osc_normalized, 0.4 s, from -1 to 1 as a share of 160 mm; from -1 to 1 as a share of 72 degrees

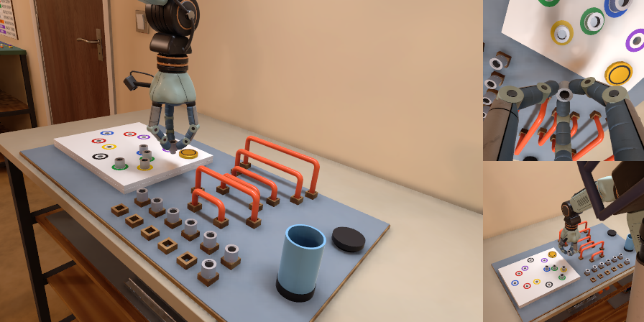R 469 23 100, 1 -1 -100, 100 1 1, 15, tips 0 -15 145, 15 8 145, -13 7 145. Base. Camera 51 -501 362, 72 57 -40, 65 -75 9

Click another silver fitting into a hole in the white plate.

[0.310, 0.462, -0.066, 0.000, 0.000, 0.000, 1.00, 0.000, 0.000, 0.000, 0.000, 0.000, 0.000, 0.006, 0.008, -0.001, 0.000, 0.000, 0.000]
